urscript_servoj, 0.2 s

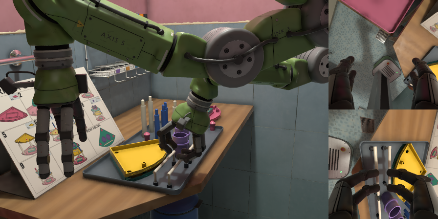R joints -62 -34 68 65 13 -99 75, 338 131 72, 39 12 -91, 88 26 41, 14, tips 18 -15 130, 18 15 131, -18 15 131, -18 -15 130. L joints 46 -35 93 58 114 155 -156, 330 452 196, 0 0 -100, 71 -70 0, 126, tips 18 74 147, 18 -74 147, -18 -74 147, -18 74 147. Torso joints 760. Base. Camera -141 731 409, 63 -73 -27, -77 -64 -4
servoj([-1.0803, -0.5906, 1.1869, 1.1398, 0.2337, -1.7245, 1.3139]) # right
rq_move(227) # right
set_thumb([0.018, -0.015, 0.130]) # right
set_index([0.018, 0.015, 0.131]) # right
set_middle([-0.018, 0.015, 0.131]) # right
set_ring([-0.018, -0.015, 0.130]) # right
servoj([0.7962, -0.6182, 1.6247, 1.0105, 1.9891, 2.7070, -2.7245]) # left
rq_move(0) # left
set_thumb([0.018, 0.074, 0.147]) # left
set_index([0.018, -0.074, 0.147]) # left
set_middle([-0.018, -0.074, 0.147]) # left
set_ring([-0.018, 0.074, 0.147]) # left
set_torso([0.760])
set_base([0.000, 0.000, 0.0000])

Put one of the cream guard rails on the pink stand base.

servoj([-1.0811, -0.5970, 1.1790, 1.1431, 0.2271, -1.7112, 1.3120]) # right
rq_move(217) # right
set_thumb([0.018, -0.018, 0.130]) # right
set_index([0.018, 0.018, 0.131]) # right
set_middle([-0.018, 0.018, 0.131]) # right
set_ring([-0.018, -0.018, 0.130]) # right
